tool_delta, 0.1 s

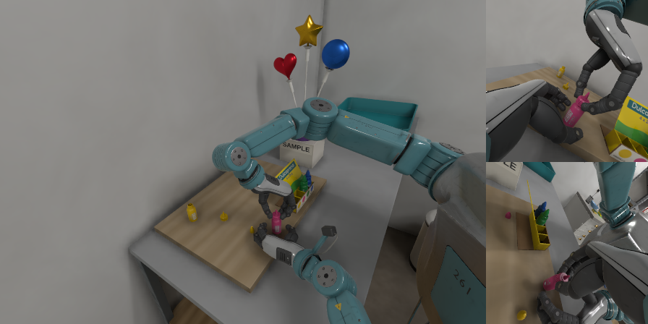R 56 461 491, 0 100 -3, 100 0 10, 16, tips 16 31 124, 24 61 125, 7 61 125. L 55 508 484, 7 33 94, 100 0 -8, 50, tips 15 -14 124, 21 -80 125, 4 -79 125. Base. Camera 555, -4 51 86, 100 7 0

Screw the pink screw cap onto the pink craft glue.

R501501505501499500485t501512497i499496499m500493497 L500500500500500500490t500495500i500504500m500504500
